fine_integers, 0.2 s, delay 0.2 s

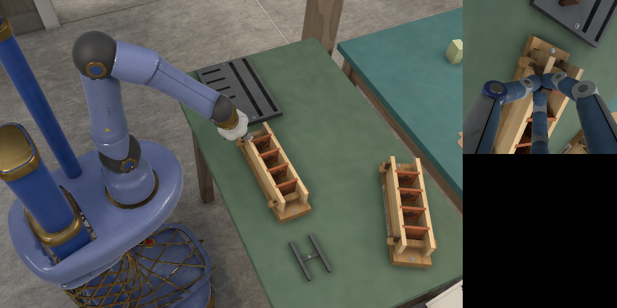R 406 -79 118, 42 19 -89, 88 -34 35, 2, tips 0 -7 145, 8 5 146, -9 5 146. Base. Camera -102 -747 1153, 34 48 -81, 81 -59 -1
40646,-7907,11850,23861,17486,7112,182,0,-688,14527,834,469,14625,-895,507,14592,0,0,0

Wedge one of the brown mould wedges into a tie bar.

40740,-7948,10755,23822,17527,7190,21,0,-424,14388,-135,230,14135,101,286,14100,3,-12,0
